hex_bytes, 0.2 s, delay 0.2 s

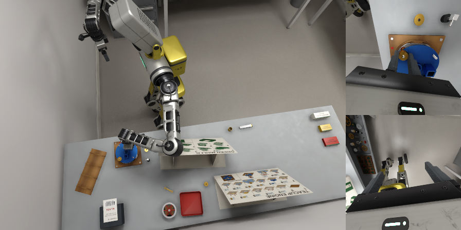R -395 999 794, 0 100 0, -40 0 92, 110. L -238 1264 293, 1 100 0, -5 0 -100, 24. Base. Camera 1329, 1 93 36, 100 -2 0

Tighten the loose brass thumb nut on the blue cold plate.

8008008008008008000008038057FA7F480C817B17800800800
